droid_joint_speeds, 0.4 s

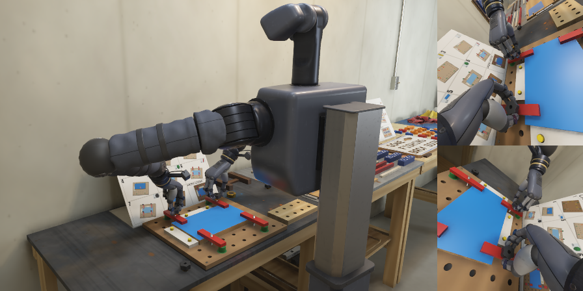R joints 64 31 -88 94 85 -48 -30, 473 -3 55, 0 0 -100, 6 100 0, 25, tips 15 27 124, 24 67 125, 6 67 125, -10 40 58, -21 40 53. L joints 66 64 -96 114 68 -33 0, 447 196 55, 0 1 -100, -58 81 1, 25, tips 14 -26 124, 24 -66 125, 7 -66 125, -10 -41 58, -21 -40 53. Torso joints 790. Base. Camera -647 763 628, 79 -55 -26, -57 -82 0

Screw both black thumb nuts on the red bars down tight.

[-0.36, 0.05, 0.26, 0.45, -1.55, -0.26, 2.10, 0.89, 0.000, 0.000, 0.000, 0.000, -0.003, -0.001, 0.000, 0.000, 0.000, 0.000, 0.002, -0.003, 0.000, 0.000, 0.000, 0.04, -0.22, 0.12, -0.50, 1.49, -0.55, -2.33, 0.90, 0.000, 0.000, 0.000, 0.000, 0.000, 0.000, 0.000, 0.000, 0.000, -0.002, -0.005, -0.006, -0.001, -0.002, -0.003, 0.002, 0.000, 0.000, 0.000]
